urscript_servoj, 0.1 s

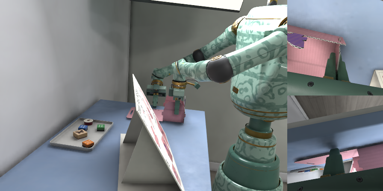R joints 44 41 -60 67 128 -64 -67, 503 -205 20, 11 73 -67, -99 16 1, 0. L joints 69 11 -92 87 95 -98 99, 417 -3 61, 0 0 -100, 17 99 0, 2. Torso joints 378. Base. Camera 637 1104 467, -5 -96 -29, -100 4 5
servoj([0.7753, 0.7230, -1.0466, 1.1712, 2.2296, -1.1158, -1.1776]) # right
rq_move(255) # right
servoj([1.2112, 0.1834, -1.6103, 1.5130, 1.6528, -1.7176, 1.7285]) # left
rq_move(252) # left
set_torso([0.378])
set_base([0.000, 0.000, 0.0000])

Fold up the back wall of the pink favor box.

servoj([0.7804, 0.7134, -1.0468, 1.1592, 2.2292, -1.1202, -1.1774]) # right
servoj([1.2609, 0.1940, -1.6020, 1.5599, 1.7174, -1.7610, 1.7718]) # left
rq_move(255) # left
set_base([0.000, 0.000, -0.0001])
